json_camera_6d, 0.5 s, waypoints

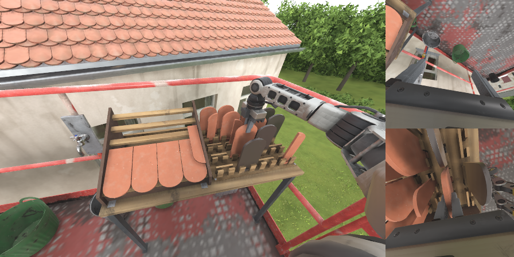R 262 3 619, 1 80 61, 20 59 -78, 10. L -512 109 170, -33 62 71, -74 29 -60, 110. Base. Head -21 37. Camera 591, 0 -80 -61
{"right": {"position": [0.262, 0.003, 0.619], "rotation": [0.980, -0.125, 0.154, 0.199, 0.592, -0.781], "gripper": 0.010}, "left": {"position": [-0.512, 0.109, 0.170], "rotation": [0.584, 0.725, -0.367, -0.741, 0.291, -0.605], "gripper": 0.110}, "base": [0.000, 0.000, 0.000], "head": [-0.359, 0.651]}

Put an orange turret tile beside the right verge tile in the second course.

{"right": {"position": [0.223, -0.060, 0.553], "rotation": [0.983, -0.118, 0.137, 0.179, 0.764, -0.620], "gripper": 0.000}, "left": {"position": [-0.512, 0.110, 0.169], "rotation": [0.584, 0.725, -0.366, -0.741, 0.291, -0.605], "gripper": 0.110}, "base": [0.000, 0.000, 0.000], "head": [-0.358, 0.651]}
